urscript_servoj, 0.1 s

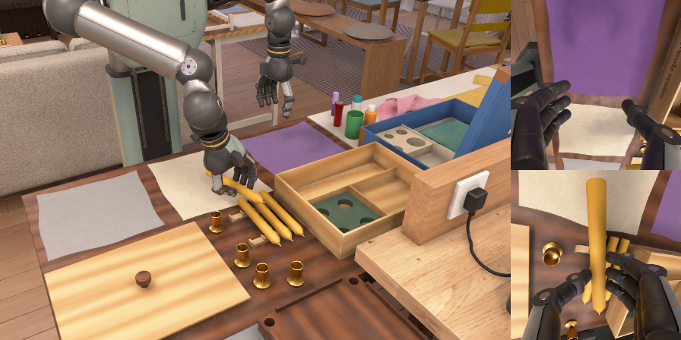R joints 106 15 -124 63 -53 41 42, 664 -83 902, -6 34 -94, -25 91 34, 17, tips 0 -14 144, 23 21 146, 0 20 146, -23 19 146. L joints 122 37 -116 120 -72 18 -14, 461 175 955, 0 -1 -100, 100 -5 0, 70, tips 0 45 145, 23 -42 147, 0 -42 147, -23 -42 147. Torso joints 676. Base. Camera 1393 -515 1505, -70 46 -55, 55 83 0
servoj([1.8420, 0.2689, -2.1685, 1.1025, -0.9223, 0.7196, 0.7401]) # right
rq_move(221) # right
set_thumb([0.000, -0.014, 0.144]) # right
set_index([0.023, 0.021, 0.146]) # right
set_middle([0.000, 0.020, 0.146]) # right
set_ring([-0.023, 0.019, 0.146]) # right
servoj([2.1250, 0.6523, -2.0250, 2.0909, -1.2623, 0.3225, -0.2356]) # left
rq_move(113) # left
set_thumb([0.000, 0.045, 0.145]) # left
set_index([0.023, -0.042, 0.147]) # left
set_middle([0.000, -0.042, 0.147]) # left
set_ring([-0.023, -0.042, 0.147]) # left
set_torso([0.676])
set_base([0.000, 0.000, 0.0000])

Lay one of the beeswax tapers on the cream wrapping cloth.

servoj([1.8743, 0.2832, -2.1810, 1.1993, -0.9201, 0.7092, 0.6589]) # right
rq_move(251) # right
set_thumb([0.000, -0.007, 0.141]) # right
set_index([0.023, 0.017, 0.145]) # right
set_middle([0.000, 0.017, 0.146]) # right
set_ring([-0.023, 0.015, 0.145]) # right
set_index([0.023, -0.043, 0.147]) # left
set_middle([0.000, -0.043, 0.147]) # left
set_ring([-0.023, -0.043, 0.147]) # left
